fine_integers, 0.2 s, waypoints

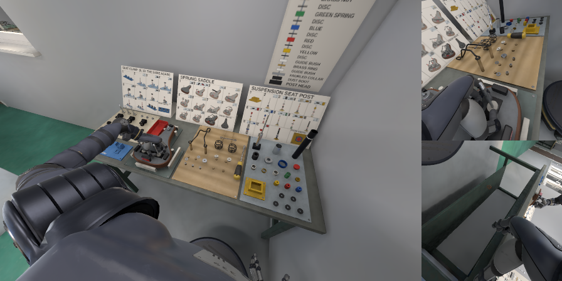R 229 -164 702, 95 -2 -30, -5 98 -22, 96, tips 15 -12 123, 21 106 124, 4 106 125, -13 107 122, -28 104 102. L 343 500 840, -22 -32 -92, -85 53 1, 9, tips 17 -29 108, 18 -62 109, 6 -45 63, -10 -43 56, -22 -42 51. Head 32 49. Camera 117 41 1448, 56 35 -75, 52 -85 0
22926,-16366,70244,-1944,18663,-1724,9600,1499,-1207,12306,2110,10567,12423,397,10635,12532,-1253,10672,12161,-2814,10439,10221,34325,49955,84034,13477,-24241,2565,876,1710,-2943,10752,1782,-6178,10883,636,-4461,6295,-1030,-4253,5601,-2180,-4151,5072,5509,8494

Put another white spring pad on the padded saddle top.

22938,-16371,70219,-1946,18664,-1726,9600,1492,-1200,12307,2112,10562,12425,393,10631,12533,-1256,10666,12164,-2815,10434,10224,34343,49970,84031,13487,-24241,2593,1089,1710,-2743,10752,1682,-6378,10883,636,-4411,6360,-1040,-4112,5594,-2114,-4100,5150,5512,8495
